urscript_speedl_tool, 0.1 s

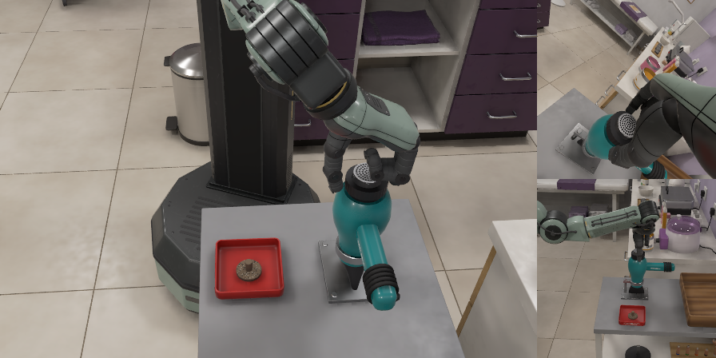R 139 527 564, 0 100 0, 99 0 15, 44, tips 19 13 149, 20 99 150, 8 53 89, -13 48 80. Base. Camera 747, 0 68 73, 100 0 0

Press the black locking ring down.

speedl(in_tool([0.005, 0.002, -0.001, 0.01, -0.04, -1.02]), a=5)
rq_move(162)
set_thumb([0.010, 0.019, 0.000])
set_index([0.000, 0.000, 0.000])
set_middle([0.000, 0.000, 0.000])
set_ring([0.000, 0.000, 0.000])
set_base([0.000, 0.000, 0.00])
